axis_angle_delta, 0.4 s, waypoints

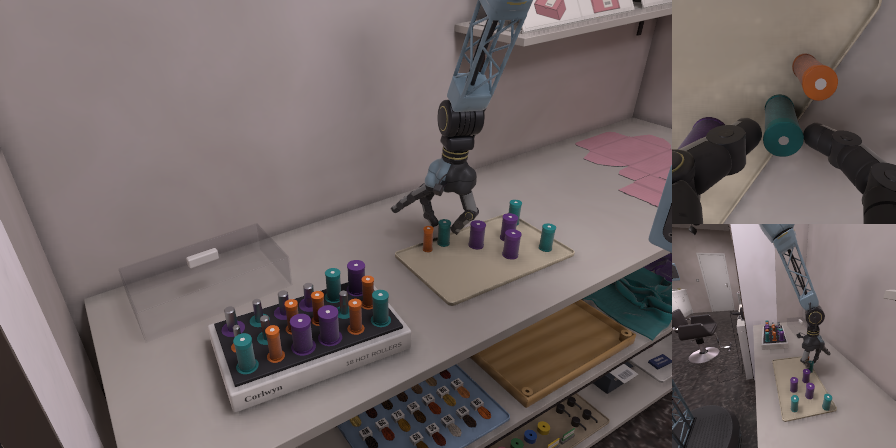R 802 -126 68, 7 3 -100, 91 42 7, 34, tips 0 -31 176, 30 124 157, 0 26 178, -30 123 159. Camera -17 663 750, 74 -43 -52, -53 -85 -5

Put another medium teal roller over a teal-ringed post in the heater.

position: -0.1 0.0 0.4; gripper: 1.4; thumb: 0.0 0.5 -0.1; index: 0.0 -0.1 0.1; middle: 0.0 -0.6 -0.1; ring: 0.0 0.2 -0.2
